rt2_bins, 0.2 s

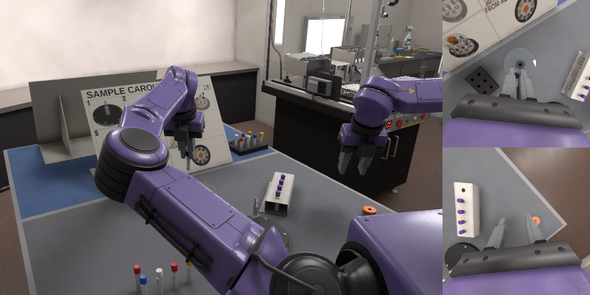R 500 -52 123, 33 -7 -94, -18 -98 0, 39. L 635 345 129, 33 -9 -94, -29 -96 -1, 11. Base. Camera -242 398 511, 91 -15 -39, -16 -99 1

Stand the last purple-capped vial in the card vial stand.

0 128 128 128 128 128 128 150 128 91 127 128 128 128 234 128 128 128
